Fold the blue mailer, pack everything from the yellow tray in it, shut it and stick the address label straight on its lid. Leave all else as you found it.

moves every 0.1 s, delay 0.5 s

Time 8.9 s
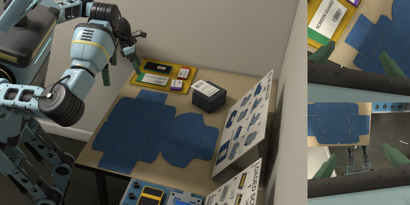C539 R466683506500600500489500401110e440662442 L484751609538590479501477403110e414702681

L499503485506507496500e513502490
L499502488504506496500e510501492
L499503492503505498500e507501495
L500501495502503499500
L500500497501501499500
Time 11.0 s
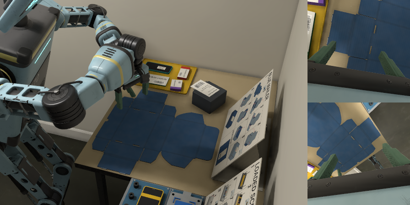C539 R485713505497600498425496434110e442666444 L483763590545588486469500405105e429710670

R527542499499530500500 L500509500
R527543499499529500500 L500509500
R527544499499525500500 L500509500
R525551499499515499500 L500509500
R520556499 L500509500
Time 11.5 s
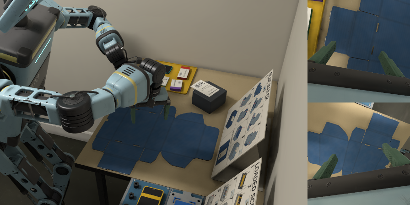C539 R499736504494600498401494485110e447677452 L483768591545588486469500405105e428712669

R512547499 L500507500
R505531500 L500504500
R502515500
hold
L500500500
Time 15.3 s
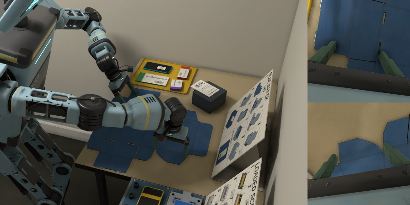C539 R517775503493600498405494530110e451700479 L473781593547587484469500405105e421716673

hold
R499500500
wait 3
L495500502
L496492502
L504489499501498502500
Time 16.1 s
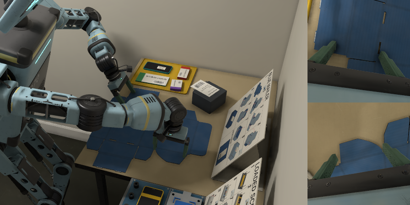C539 R517775503493600498405494530110e451700478 L472781593547587485469500405105e421716673

L510493496500496501500
R500501500 L508502496500496501500
L503507499
L500509500
L499509500
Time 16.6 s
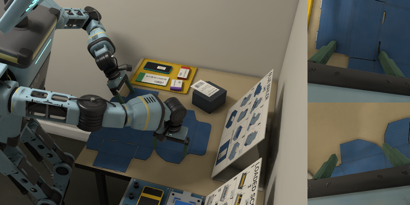C539 R517775503493600498405494530110e451700478 L471779594545588485470500405105e421715673

L499510500
L500510500
hold
hold
hold
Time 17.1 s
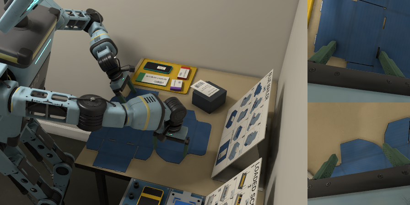C539 R517775503493600498405494530110e451700478 L474781593545589488474500404105e423717671

hold
hold
hold
hold
R502501500
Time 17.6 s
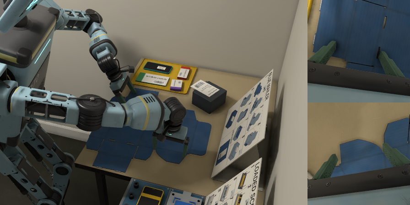C539 R517775503493600498405494530110e451700478 L474781593546588487474500404105e423718671

L500510500
hold
hold
R505501506500498500500 L489510503
R507502511500497501500 L480510506e491497506
R504501510500497501500 L480510506
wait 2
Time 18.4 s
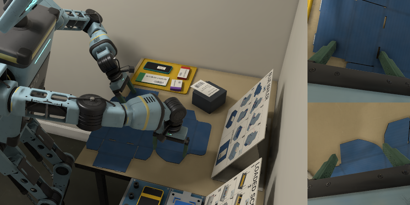C539 R517775503493600498405494530110e451700478 L474781593546588487474500404105e423718671

hold
R501500500
R500500499 L494510501 B501500501
R498500497500501500500 L493510500501501503500 B502499503
R496500495 L493510499 B504499505
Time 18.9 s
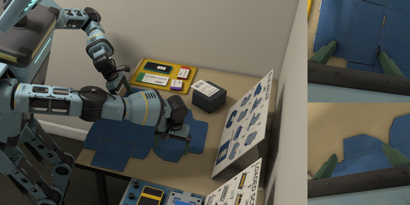C539 R518776506492600498404493527110e450701491 L470781594547587487474500404105e420716673

R494500495500502500500 L492510498501502503500 B505499507
R493500495 L492511498 B505499507
R493500495 L492511498501502503500 B505499507
R493500495501501500500 L492511499 B505499507
R495500496 L493511499501501503500 B504499506
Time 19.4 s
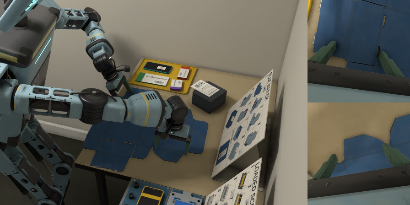C539 R519776506493600498404493527110e451701487 L470781594547587487474500404105e420716673

R497500498500501500500
R499500500
hold
hold
hold
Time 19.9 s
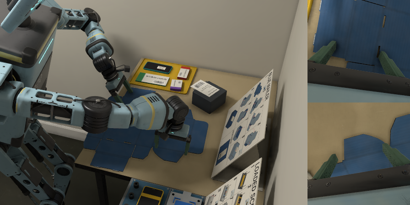C539 R519776506493600499404494527110e456700475 L470781594547587487474500404105e420717673

R502507502500499500500 L502500500500500500500
R503513504500497500500 L504500499
R502514504
R501512501
R500512499
R499511499
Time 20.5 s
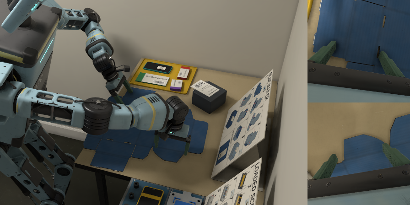C539 R519776506493600498404494527110e456700473 L470781594547587487474500404105e419717673

R499507500
hold
hold
hold
hold
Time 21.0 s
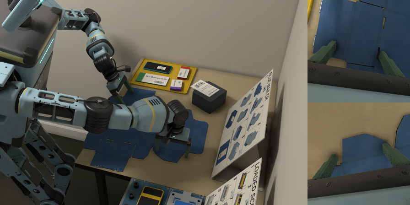C539 R519782507493600498403494524110e456704479 L471781594548587487474500404105e420717672

L501501500
hold
hold
L501503500
L501505501
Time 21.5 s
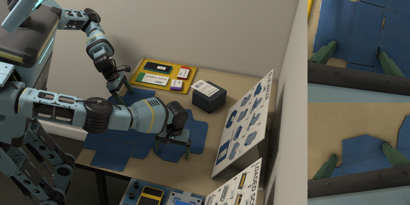C539 R519783507494600498403495525110e455704479 L470781594547587487474500404105e420717672

hold
L501505501
hold
hold
L501507501
L501509501
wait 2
R495503502 L501512501
R491502503 L501513501
R489502503 L501514501
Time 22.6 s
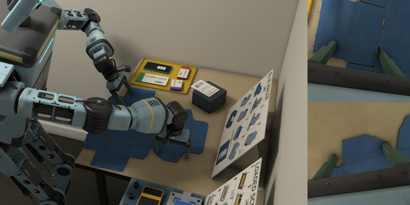C539 R519783507495600498403495525110e455704479 L470781594548587487474500404105e420718673

R490501503
R493502502
hold
R496501504
hold
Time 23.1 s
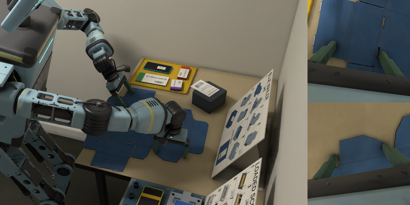C539 R517783507495600498403496525110e455704476 L470781594549586486474500404105e419718673

hold
R497498504505499501500
R497494505511500499500
R497491507520503496500
R497489510527508494500
R497487513528513492500
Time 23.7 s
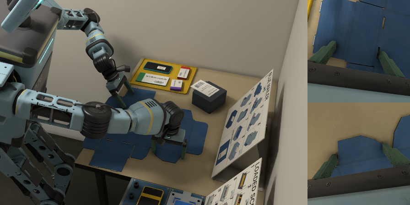C539 R516783507495600498403496526110e455703473 L470781593548586486472500404105e419717673

R498484515524518491500
R501483517515524494500
R502484517506527499500 L501514501
R500483513498517507500
R496481508494503515500
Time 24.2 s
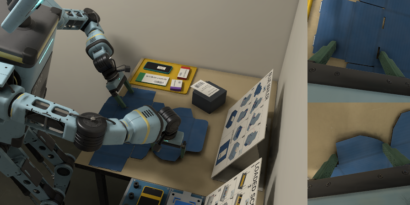C539 R515780507503597522405495531110e452704456 L470781593548586486472500404105e419717673

R493478506494496521500
R492476506496495522500
R494484506499497515500
R497494505
hold
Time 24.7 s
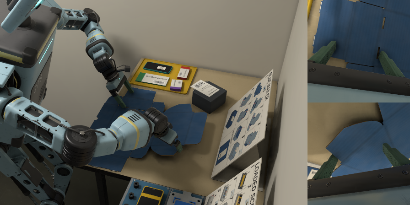C539 R516771513523591535424494565110e448703445 L471781593548586485472500404105e419717673

hold
R493487504499497507500
R486475505497495514500
R480470506495493514500
R474470505493489511500
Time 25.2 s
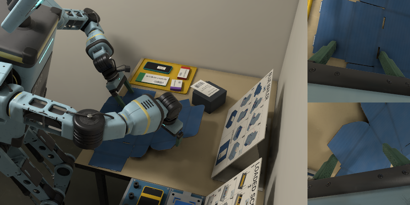C539 R514763513497596528425479563110e453697455 L471781593548586486472500404105e419717673

R466471503493481504500
R461473500495475496500
R460478498495474491500
R460484499495477488500
R457489505496486488500e491483477
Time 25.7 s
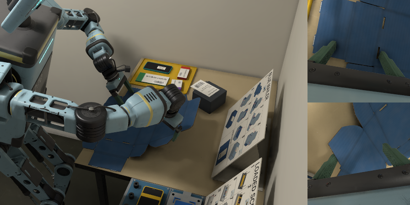C539 R509754514482596523425472560110e455692459 L471781593548586485472500404105e419717673

R454491510497495491500
R453497512498499496500
R454503512
R452507513
R449508513
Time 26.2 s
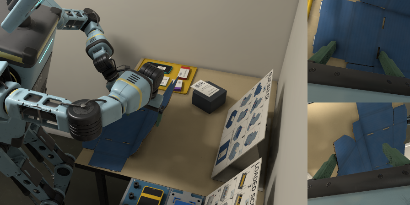C539 R489741514487599504405486529110e452683449 L471781593548586485472500404105e419717673

R449513513
R452518513e505508511
R455522512
R460524511
R467525509
